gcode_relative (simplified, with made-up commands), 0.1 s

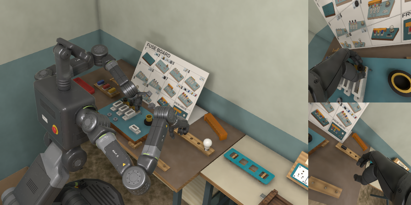R 359 -416 171, 0 0 -100, 100 -1 0, 31, tips 15 24 124, 23 69 125, 6 70 125, -10 40 66, -22 39 60. L 430 -42 74, 0 -1 -100, -80 -60 0, 30, tips 15 -24 125, 24 -70 125, 6 -70 125, -10 -40 66, -21 -39 59. Base. Camera -507 -1193 1272, 53 58 -62, 74 -67 1

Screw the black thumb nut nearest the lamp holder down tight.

T1 G91 G1 X0.0 Y0.0 Z0.0 A0.0 B0.0 C0.0 S31.0
T2 G91 G1 X0.6 Y-0.4 Z0.0 A-0.3 B0.2 C0.4 S20.5
